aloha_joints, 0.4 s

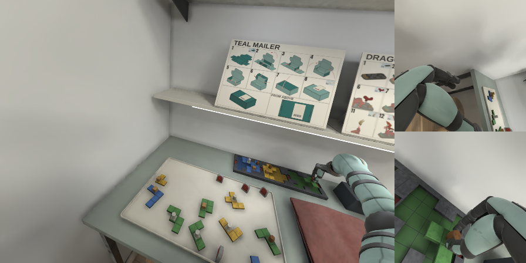R joints -11 76 39 42 88 -65 20, 245 -869 56, 0 3 -100, 50 -86 -3, 6, tips 13 25 104, 13 51 105, 5 37 56. L joints -58 9 37 137 154 -80 46, 163 294 115, 35 -92 15, -85 -24 47, 81, tips 13 10 103, 18 -89 104, 3 -90 105. Torso joints 166. Base. Head -33 18. Camera 192 -52 526, 71 -51 -49, -52 -84 12
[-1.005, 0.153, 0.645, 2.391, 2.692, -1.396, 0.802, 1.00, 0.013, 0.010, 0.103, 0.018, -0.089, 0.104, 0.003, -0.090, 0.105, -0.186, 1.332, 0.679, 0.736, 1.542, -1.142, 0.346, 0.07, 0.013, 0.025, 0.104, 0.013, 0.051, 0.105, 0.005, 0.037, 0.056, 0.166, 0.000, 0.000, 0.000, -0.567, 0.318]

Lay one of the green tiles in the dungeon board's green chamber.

[-1.005, 0.154, 0.645, 2.391, 2.693, -1.397, 0.802, 1.00, 0.013, 0.010, 0.103, 0.018, -0.089, 0.104, 0.003, -0.090, 0.105, -0.024, 1.365, 0.595, 0.520, 1.496, -1.100, 0.271, 0.00, 0.013, 0.030, 0.103, 0.014, 0.045, 0.103, 0.005, 0.037, 0.057, 0.166, 0.000, 0.000, 0.000, -0.567, 0.318]
